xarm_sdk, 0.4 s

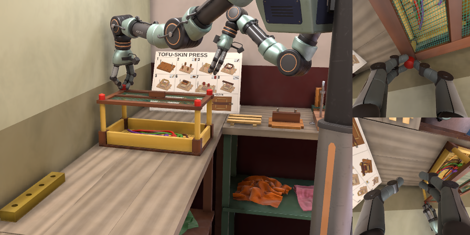R 517 -134 1030, 24 33 -91, -72 70 6, 32, tips 0 -25 145, 12 24 146, -12 24 146. L 691 193 984, 17 -8 -98, -3 100 -9, 9, tips 0 12 142, 12 -13 146, -12 -15 145. Base. Camera -586 1165 1278, 69 -68 -26, -70 -71 0
right.set_servo_cartesian([517.3, -133.9, 1029.8, 176.3, 23.7, -135.7])
right.set_gripper_position(212)
right.move_thumb(0.0, -24.8, 145.4)
right.move_index(11.5, 23.8, 146.3)
right.move_middle(-11.5, 23.9, 146.3)
left.set_servo_cartesian([691.1, 192.5, 984.4, -174.8, 9.5, -177.4])
left.set_gripper_position(58)
left.move_thumb(0.0, 11.6, 142.2)
left.move_index(11.5, -13.5, 145.7)
left.move_middle(-11.5, -14.7, 145.4)
base.move(0.0, 0.0, 0.0)

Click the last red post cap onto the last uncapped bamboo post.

right.set_servo_cartesian([521.4, -133.1, 1028.4, 176.2, 23.5, -135.7])
right.move_thumb(0.0, -24.6, 145.1)
right.move_index(11.5, 24.5, 146.5)
right.move_middle(-11.5, 24.4, 146.3)
left.set_servo_cartesian([690.4, 193.3, 981.3, -175.2, 8.2, -177.4])
left.set_gripper_position(0)
left.move_thumb(0.0, -20.7, 120.6)
left.move_index(11.5, 17.0, 129.7)
left.move_middle(-11.5, 14.7, 130.4)
base.move(0.1, 0.0, 0.0)
